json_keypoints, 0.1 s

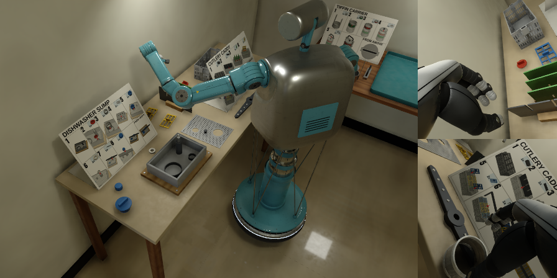R 355 -54 94, 18 16 -97, 37 91 21, 92, tips 15 -6 125, 24 100 125, 7 100 126. L 463 551 220, 0 0 -100, -91 42 0, 23, tips 15 -28 125, 24 -66 125, 7 -66 125. Base. Camera -992 852 1241, 65 -27 -71, -34 -94 4
{"right": {"points": [333.9, -72.1, 210.5, 334.5, -104.1, 82.1, 375.3, -2.9, 105.6], "thumb": [14.9, -6.3, 124.8], "index": [23.9, 100.5, 125.5], "middle": [6.6, 100.1, 125.7]}, "left": {"points": [462.5, 551.2, 339.8, 442.9, 560.4, 219.8, 482.3, 542.0, 219.9], "thumb": [15.1, -27.7, 124.5], "index": [23.6, -65.9, 125.0], "middle": [6.9, -66.5, 125.1]}, "base": [0.0, 0.0, 0.000]}

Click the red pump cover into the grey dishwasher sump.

{"right": {"points": [342.7, -69.4, 191.6, 345.0, -100.3, 64.1, 383.6, -4.0, 85.5], "thumb": [14.9, -3.3, 124.8], "index": [23.9, 95.5, 125.5], "middle": [6.6, 96.1, 125.7]}, "left": {"points": [462.7, 551.2, 339.8, 443.0, 560.4, 219.8, 482.5, 542.0, 219.8], "thumb": [15.3, -27.5, 124.6], "index": [23.8, -66.5, 125.2], "middle": [6.9, -66.7, 125.1]}, "base": [0.1, -0.2, 0.000]}
